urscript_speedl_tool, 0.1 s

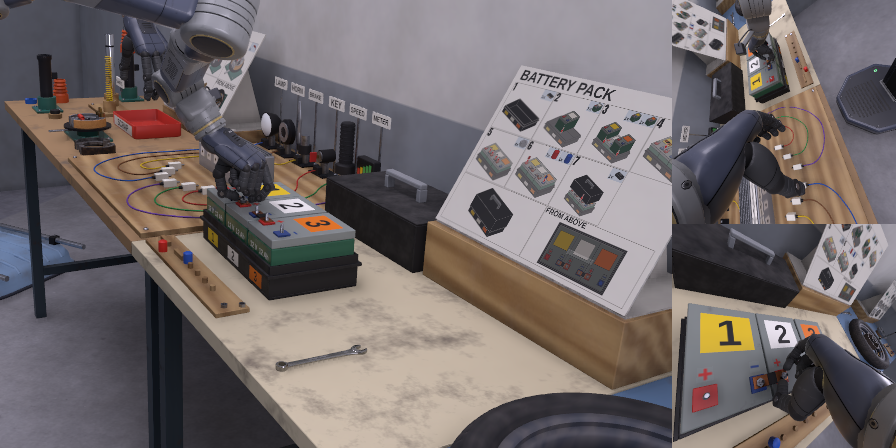R -139 431 1340, 0 100 0, 98 0 -20, 7, tips 17 31 106, 18 62 108, 7 45 63, -10 42 56, -22 41 51. L -394 283 1647, -19 97 18, -69 -26 67, 85, tips 15 3 124, 21 -97 125, 4 -97 125, -12 -98 122, -27 -94 107. Base. Camera 534, 2 32 95, 100 -6 0

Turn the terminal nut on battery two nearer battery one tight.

speedl(in_tool([0.007, 0.007, -0.004, -0.02, 0.00, -1.58]), a=5) # right
rq_move(238) # right
set_thumb([0.000, 0.000, 0.000]) # right
set_index([0.000, 0.000, 0.000]) # right
set_middle([0.000, 0.000, 0.041]) # right
set_ring([0.000, -0.020, 0.011]) # right
set_little([0.002, -0.023, 0.025]) # right
speedl(in_tool([0.000, 0.000, 0.000, 0.00, 0.00, 0.00]), a=5) # left
rq_move(29) # left
set_thumb([0.000, 0.000, 0.000]) # left
set_index([0.000, 0.000, 0.000]) # left
set_middle([0.000, 0.000, 0.000]) # left
set_ring([0.000, 0.000, 0.000]) # left
set_little([0.000, 0.000, 0.000]) # left
set_base([0.000, 0.000, 0.00])
